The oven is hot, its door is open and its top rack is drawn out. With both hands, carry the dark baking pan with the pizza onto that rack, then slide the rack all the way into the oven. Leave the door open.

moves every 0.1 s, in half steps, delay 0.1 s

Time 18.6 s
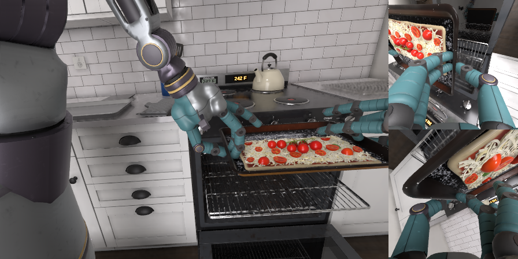C521 R631573383503564577417459537006t500484731i537625732m500519733r463631730e545442286 L521570382549585519413550499003t500518731i537488733m500487733r463376733e427397338

R490602495e512600484 L497598494e558586496
R490600501e510600491 L496598498e553588506
R491600508e510602502 L495598507
R492598524e508598515 L496594520e531556507
R492592539 L495588537e533590534
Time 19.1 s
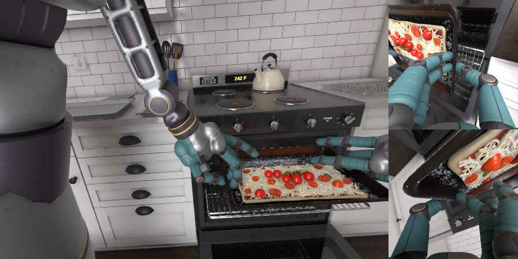C521 R630601384502564577417458537006t500484731i537625732m500519733r463631730e548468283 L520598383549585519413550499003t500518731i537488733m500487733r463376733e442419337

R491578556e507586534 L495580555t500475488i500513494
R492564575497504497500e504586534 L494568572
R494552586e504578547 L495546585
R493538597e508564563 L495532593
R494526602e506552567 L496524598
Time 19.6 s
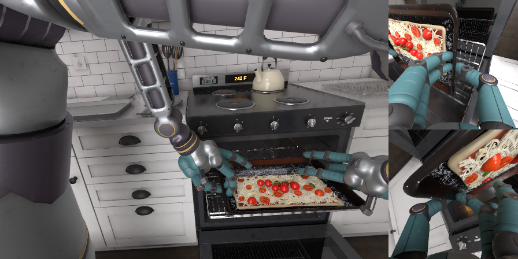C521 R629621402502564577417458537006t500484731i537625732m500519733r463631730e550491291 L520618401549585519413550499003t500518731i537488733m500487733r463376733e446439352

R494522602e503552567 L496522595
R495516593e502542568 L497516586
R495514582 L496512576
R496514565 L496512562
R495520545 L496520541
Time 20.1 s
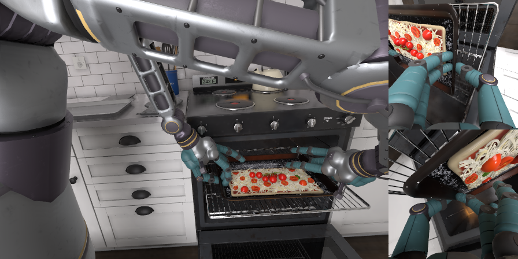C521 R628628426502564577417458537006t500484731i537625732m500519733r463631730e550502308 L519625425549585519413550499003t500518731i537488733m500487733r463376733e439449377

R496522525 L497522521
R497518511 L497516505
R497508503 L497506497
L497498494
hold
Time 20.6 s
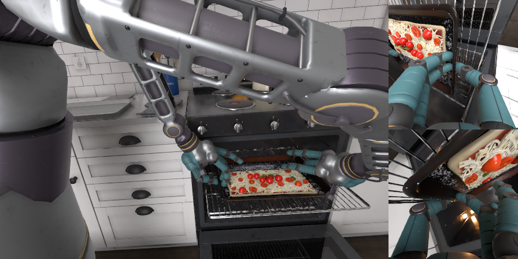C521 R628634431503564577417459537006t500484731i537625732m500519733r463631730e549510316 L519631430549585519414550498003t500518731i537488733m500487733r463376733e436456384

hold
R497492500 L497492497
R497494500 L497494497
R497498500 L497498497
R497502497 L497502497
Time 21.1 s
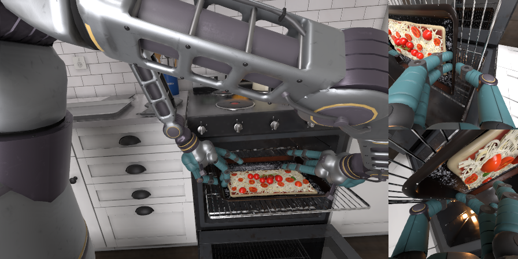C521 R628634431503564577417459538006t500484731i537625732m500519733r463631730e549510317 L519632430549585519414550499003t500518731i537488733m500487733r463376733e437457383

R497504497t500524488i500499500m500470486r500500499 L497504497
R497504497 L497504497
R499502499r500499500 L497502497
R499502499r500496502 L497502497
R499502499 L499502499
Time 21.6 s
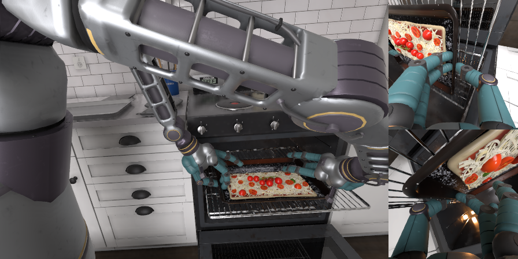C521 R628638431503564577417459538006t500484731i537624733m500519733r463630730e548513318 L519635430549585519414550499003t500518731i537488733m500487733r463376733e437459383

R499502499 L497504497
R496490498499502499500 L497492497
hold
Rt500523489r500498500
hold
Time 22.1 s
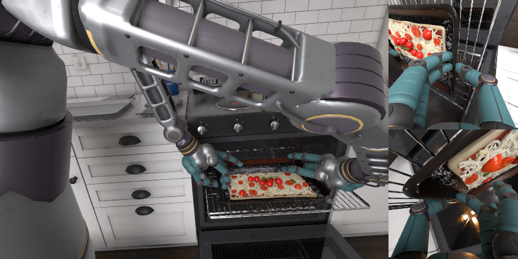C521 R628638431503564577417459538006t500484730i537624733m500519733r463626732e547514318 L519635430549585519414550499003t500517731i537488733m500486733r463376733e437460383

hold
hold
R499496501t500513494m500483493 L499496499t500486494i500508497m500509497
Rt500501500m500498500 L497498497t500499500i500501500m500501500
R500496500t500499500m500501500 Lt500501500i500499500m500499500
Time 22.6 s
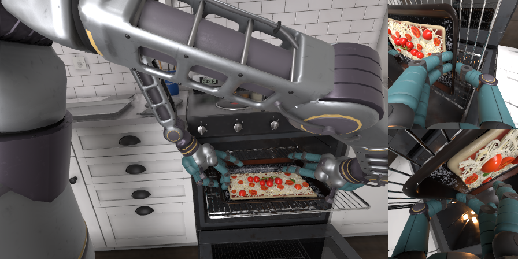C521 R628638431503564577417459537007t500484731i537624733m500520733r463624732e547514319 L519635430549585519414550499003t500518731i537488733m500486734r463376733e437460383

R501498499t500498500m500501500 L493498495t500502500i500499500m500499500
R503498497t500498500m500501500 L490500495t500502499i500498499m500498499
R506496497t500496500m500502500 L489498497t500503500i500498500m500498500
R507492496t500488501i500515492m500505500r500515493 L487494498t500510501i500490500m500491500r500485492
R507488496t500486501i500522488m500506500r500526485 L489490499t500513501i500488500m500490500r500478488
